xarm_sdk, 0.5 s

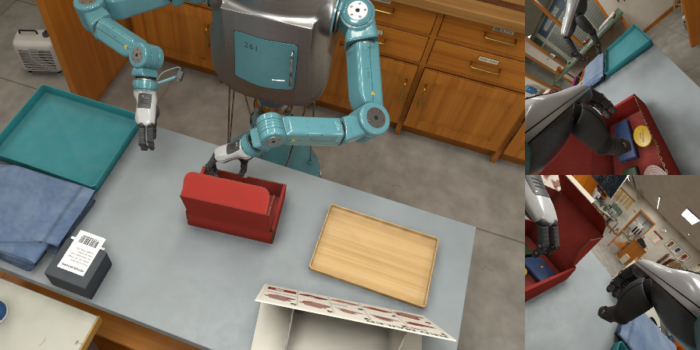R 533 -197 201, 20 5 -98, 95 24 21, 30, tips 15 24 125, 21 70 125, 4 70 126. L 517 16 131, 4 -2 -100, -32 95 -3, 56, tips 15 -10 124, 21 -80 125, 4 -80 126. Base. Camera 1305 332 1337, -55 -15 -82, -31 95 3
right.set_servo_cartesian([533.2, -196.9, 200.8, 167.9, 0.1, 104.3])
right.set_gripper_position(270)
right.move_thumb(14.9, 24.2, 124.6)
right.move_index(21.2, 69.6, 125.3)
right.move_middle(4.2, 69.8, 125.7)
left.set_servo_cartesian([517.4, 16.1, 130.9, -178.3, 2.0, -161.0])
left.set_gripper_position(493)
left.move_thumb(14.9, -9.7, 124.4)
left.move_index(21.1, -80.5, 125.5)
left.move_middle(4.0, -80.3, 125.7)
base.move(0.0, 0.0, 0.0)

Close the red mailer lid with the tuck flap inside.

right.set_servo_cartesian([532.8, -196.1, 201.3, 167.9, 0.2, 104.2])
right.set_gripper_position(273)
right.move_thumb(14.8, 24.1, 124.7)
right.move_index(21.2, 69.8, 125.3)
right.move_middle(4.2, 70.0, 125.7)
left.set_servo_cartesian([505.5, 70.6, 208.5, -159.4, 6.2, -124.1])
left.set_gripper_position(471)
left.move_thumb(14.8, -12.8, 124.4)
left.move_index(21.0, -81.0, 125.5)
left.move_middle(4.0, -80.1, 125.6)
base.move(-0.1, 0.0, 0.0)
